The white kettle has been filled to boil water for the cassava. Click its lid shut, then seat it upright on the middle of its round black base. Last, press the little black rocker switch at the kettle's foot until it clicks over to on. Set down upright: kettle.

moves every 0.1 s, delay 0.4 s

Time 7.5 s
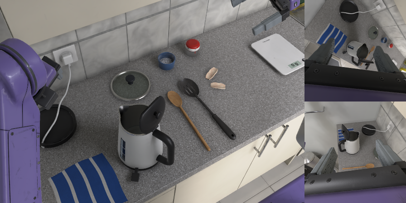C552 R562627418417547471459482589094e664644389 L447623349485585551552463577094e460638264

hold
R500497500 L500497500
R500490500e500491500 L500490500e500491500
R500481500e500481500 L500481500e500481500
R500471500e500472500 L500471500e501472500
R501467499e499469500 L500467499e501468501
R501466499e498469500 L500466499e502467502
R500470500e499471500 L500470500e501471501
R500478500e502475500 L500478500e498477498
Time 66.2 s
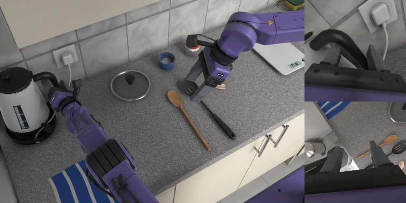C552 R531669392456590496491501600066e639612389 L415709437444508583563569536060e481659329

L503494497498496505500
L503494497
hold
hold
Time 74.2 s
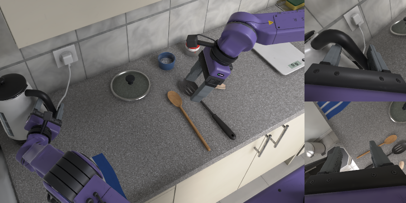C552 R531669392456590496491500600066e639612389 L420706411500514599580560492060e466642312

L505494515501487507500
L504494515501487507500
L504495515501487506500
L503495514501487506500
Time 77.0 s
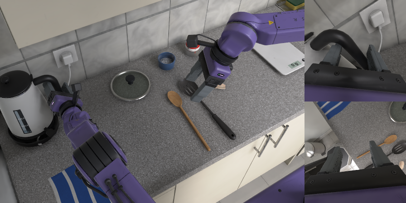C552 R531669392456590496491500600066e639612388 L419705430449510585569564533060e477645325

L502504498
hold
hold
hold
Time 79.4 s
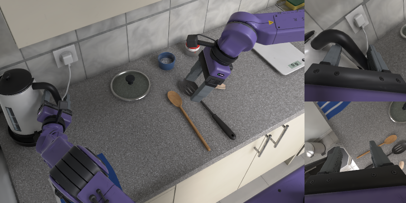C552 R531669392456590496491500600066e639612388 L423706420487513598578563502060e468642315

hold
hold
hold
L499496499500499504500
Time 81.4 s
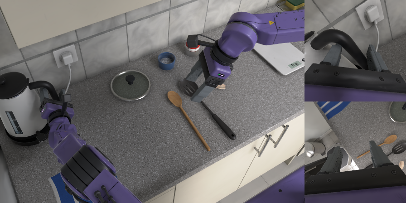C552 R531669392456590496491500600066e639612388 L416709427463510593575563523059e471650320

L491496508499490504500
L491496507499490504500
L491496507499491504500
L490496507500490504500
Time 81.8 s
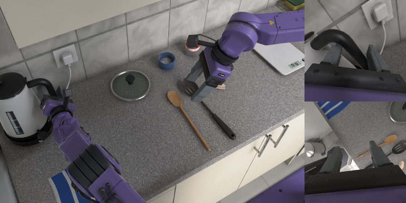C552 R531669392456590496491500600066e639612388 L413709430454510588572563531059e473653323

L490496507500491504500
L490496506499490504500
L491496506499491504500
L493496504499492504500
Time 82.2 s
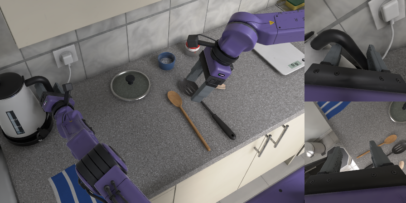C552 R531669392456590496491500600066e639612388 L410709432446510583568563537059e476657326

L495496503499494504500
hold
L499496500
hold
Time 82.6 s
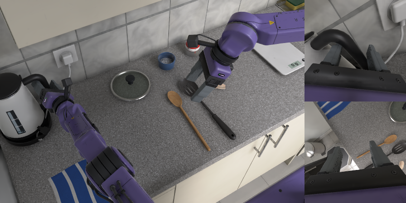C552 R531669392456590496491500600066e639612388 L406709435436509576563563545058e480665328

hold
hold
hold
L502491499497501505500
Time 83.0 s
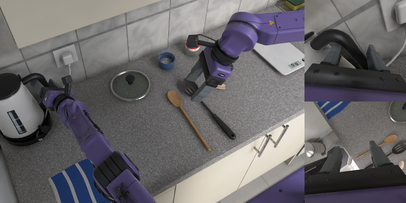C552 R531669392456590496491500600066e639612388 L405709436433509574561563548058e483672329

L503486497497502506500
Re500500501 L504483496497504507500e491463500
L506483495497507508500e490462498
L508486494496509508500e490468496
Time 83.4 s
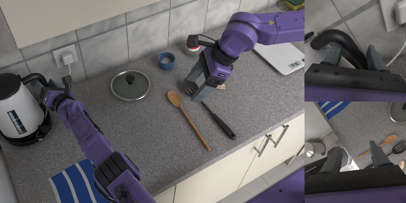C552 R531669392456590496491500600066e639612389 L405709436433509574561563548058e483672329

L507489493496510508500e490474494
L507490493497510507500e491479493
L506492494497509507500e492483494
L505492495497508507500e493486494
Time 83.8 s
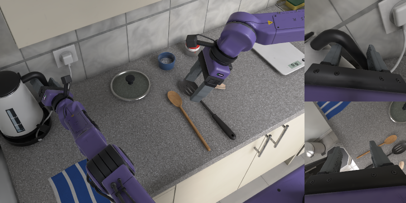C552 R531669392457590496491501600066e639612389 L406707436436508576562563546058e480664329

L505492496497506507500e495490497
Le497493498
hold
hold
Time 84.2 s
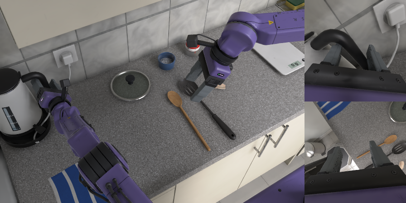C552 R531669392456590496491500600066e639612389 L408706434445509583566565537058e477658327

hold
hold
L503499498499500506500
L503503497
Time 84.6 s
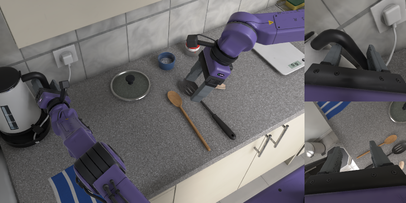C552 R531669392456590496491500600066e639612389 L408705433448509585567566534058e476656325

L504506496
L504505496499499505500
L505500496
L506497495499498506500
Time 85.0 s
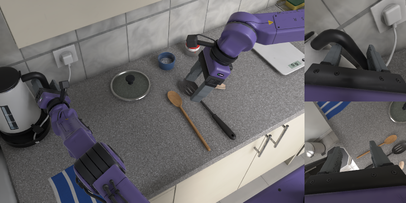C552 R531669392456590496491500600066e639612389 L408706433448508585567566534058e476656325

L507495495500498507500
L507494495500498507500
hold
hold
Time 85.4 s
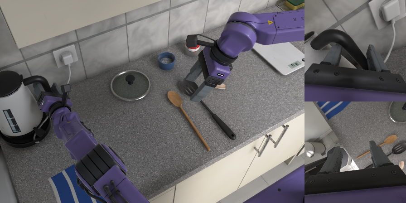C552 R531669392456590496491501600066e639612389 L409709432448508585567565535058e476658325

L502494498
hold
hold
hold
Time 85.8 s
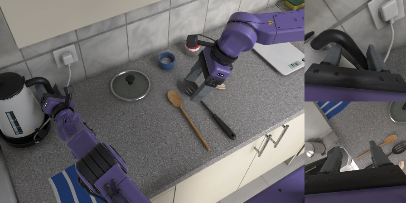C552 R531669392456590496491500600066e639612389 L410709431446506584566565538058e476657326

hold
L503494498
hold
L504494499
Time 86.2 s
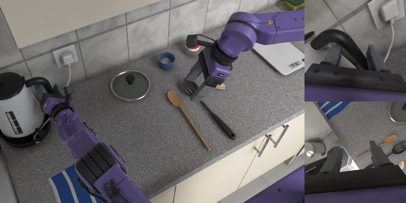C552 R531669392456590496491500600066e639612389 L410709431446506584566565538058e476657326

hold
L503494499
hold
hold
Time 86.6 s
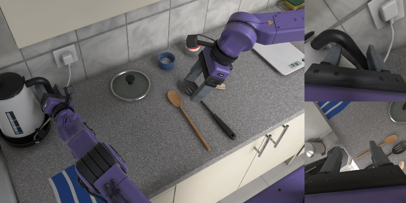C552 R531669392456590496491500600066e639612389 L410709431446506584566565538058e476657326

L502494497498499505500
L503494496498498505500
L503494496499498505500
L503495497499498505500
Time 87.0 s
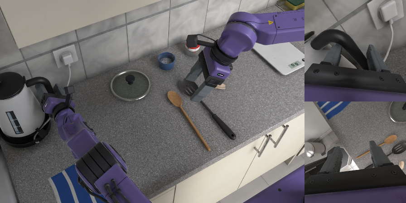C552 R531669392456590496491500600066e639612389 L411709431446506584566565538058e476657326

L502496498499498505500
L501498499498498505500
L501499500498498505500
L501499500498498505500
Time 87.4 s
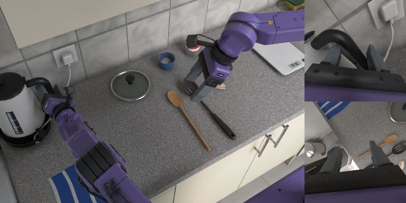C552 R531669392456590496491500600066e639612389 L411709431445506583566565539059e476656326

L501499500498498505500
L501498500499498505500
hold
hold
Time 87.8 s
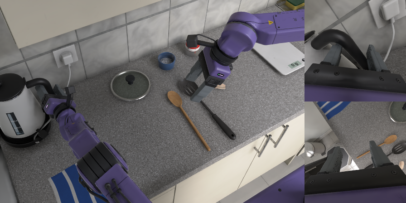C552 R531669392456590496491500600066e639612389 L411710431443506582565565540059e477657326

L502496499498499504500
hold
hold
hold
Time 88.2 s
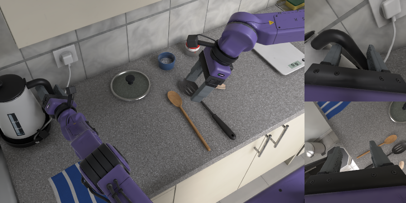C552 R531669392456590496491500600066e639612389 L410711431442505581564565542059e477659327

hold
L501494499498500503500
L501493498498501502500
L504493498497503502500
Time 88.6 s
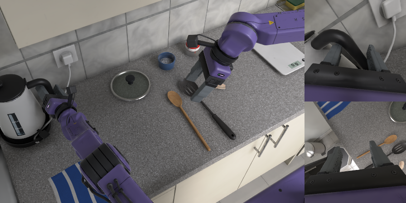C552 R531669392456590496491500600066e639612389 L410711431441506581563565542059e478660327

L509494497498505503500e497485498
Re500500499 L513495497498507504500e498488499
L515495496498507504500e498486497
L515495496498508504500e497488497
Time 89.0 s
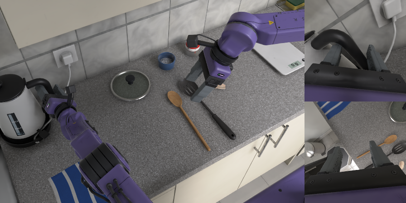C552 R531669392456590496491500600066e639612389 L410711431441506581564565541059e477659327

Re500502500 L515495495498508504500e497488497
L515495495498508504500e498487497
L516495495498508504500e498487497
L516495495498508504500e497488496
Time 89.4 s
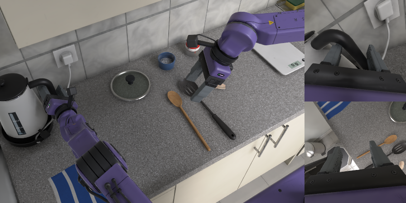C552 R531669392456590496491500600066e639612389 L413710431447507584567564537058e476656326

L515495495498508504500e497490497
L513495495498507504500e497491496
L511496496498506504500e499493498
L508496497e500496500
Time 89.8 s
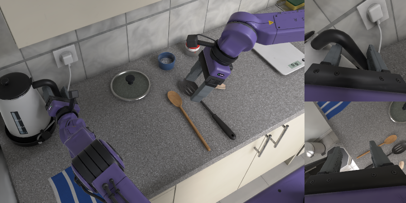C552 R531669392456590496491500600066e639612388 L418710430455508589570564530058e475652325

Le501497501
hold
hold
hold
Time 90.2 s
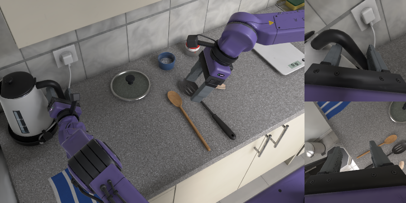C552 R531669392456590496491500600066e639612389 L421710428462508592573564524058e474649323

L503496497501501504500
L503496496502501505500
L504496495502501505500
L506496495501502504500
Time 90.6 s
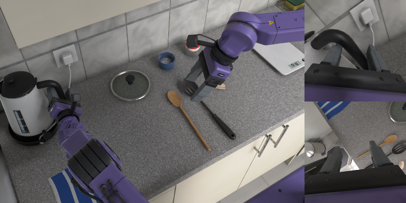C552 R531669392456590496491500600066e639612389 L422710428462509592573565524058e474649323

L508496494501504504500
L511496494500506504500
L512497494499507504500
L513497494499508504500
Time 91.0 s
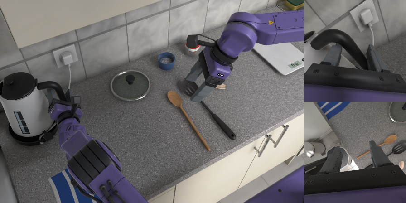C552 R531669392456590496491500600066e639612389 L422710428463506593572564525058e474649323

L514497493499508504500
L514497493499508504500
L514496493499508504500
L514496493499508504500
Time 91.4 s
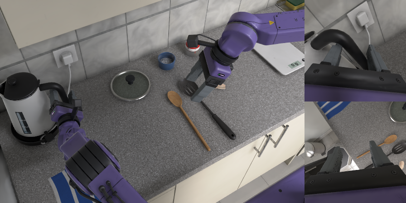C552 R531669392456590496491500600066e639612389 L425710426469505595574564521058e473648322

L514496493499508503500
L514496492499508504500
L514496491499508504500
L514496491499508503500
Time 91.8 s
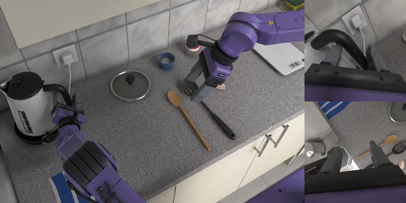C552 R531669392456590496491500600066e639612389 L429711424477505597575564514058e472647321

L512496492500508503500
L510496494500506503500
L507497496501504503500
hold
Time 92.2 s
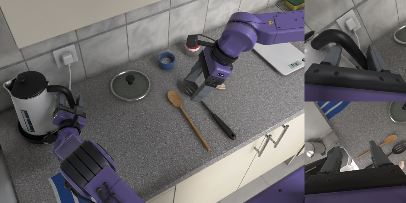C552 R531669392456590496491500600066e639612389 L433711422486505599576564507058e471645320

hold
L502496498
hold
hold
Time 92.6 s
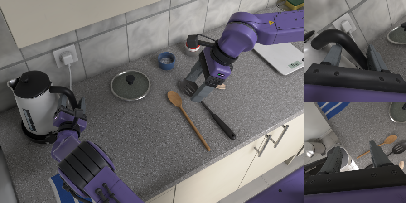C552 R531669392456590496491500600066e639612389 L435710421492505600577564503058e471644319

L502498498501500499520
L502499498
L502502498
L501502497
